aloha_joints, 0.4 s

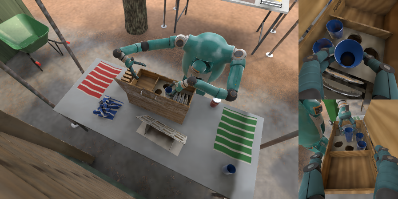R joints 34 74 7 66 127 -115 12, 392 -445 369, 1 85 -52, 100 -1 1, 126, tips 0 -75 146, 12 74 147, -12 74 147. L joints 79 25 -64 105 -117 59 -69, 398 -179 244, 19 -65 -73, -96 -28 0, 57, tips 0 39 145, 12 -35 147, -12 -35 146. Torso joints 487. Base. Camera 1111 5 1382, -43 -23 -87, -42 91 -3
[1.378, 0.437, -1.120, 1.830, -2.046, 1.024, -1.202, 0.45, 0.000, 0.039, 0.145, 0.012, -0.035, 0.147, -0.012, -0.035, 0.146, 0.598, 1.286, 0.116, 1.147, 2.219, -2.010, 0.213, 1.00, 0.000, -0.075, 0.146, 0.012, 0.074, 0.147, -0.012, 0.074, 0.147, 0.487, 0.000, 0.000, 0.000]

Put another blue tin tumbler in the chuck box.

[1.373, 0.436, -1.123, 1.829, -2.051, 1.020, -1.202, 0.33, 0.000, 0.020, 0.142, 0.012, -0.020, 0.144, -0.012, -0.019, 0.143, 0.597, 1.286, 0.116, 1.147, 2.219, -2.010, 0.213, 1.00, 0.000, -0.075, 0.146, 0.012, 0.075, 0.147, -0.012, 0.074, 0.147, 0.487, 0.000, 0.000, 0.000]
